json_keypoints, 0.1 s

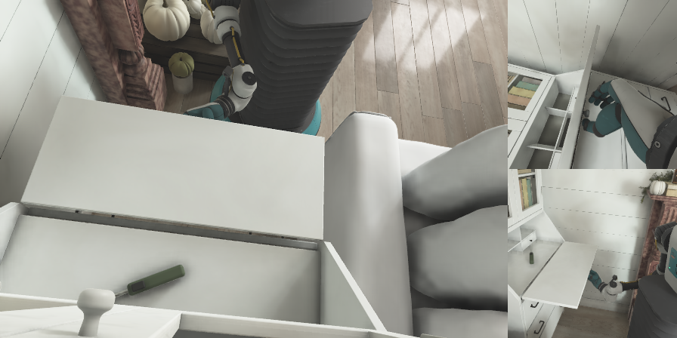R 403 -409 758, 89 -27 35, -22 -96 -19, 37, tips 15 22 124, 21 73 125, 4 75 125, -13 75 122, -27 77 109. Camera 797 -451 1535, -33 21 -92, 21 97 15
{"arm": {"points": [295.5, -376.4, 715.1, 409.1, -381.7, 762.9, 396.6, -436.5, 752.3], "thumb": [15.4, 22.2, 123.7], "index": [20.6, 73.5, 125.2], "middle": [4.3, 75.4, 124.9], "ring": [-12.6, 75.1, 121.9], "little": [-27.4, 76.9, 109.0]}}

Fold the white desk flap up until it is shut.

{"arm": {"points": [296.6, -373.7, 729.3, 408.6, -385.5, 776.3, 398.6, -428.2, 768.1], "thumb": [15.9, 29.0, 122.3], "index": [20.7, 69.5, 124.3], "middle": [4.3, 72.7, 124.5], "ring": [-12.6, 74.5, 121.8], "little": [-27.4, 76.5, 109.0]}}
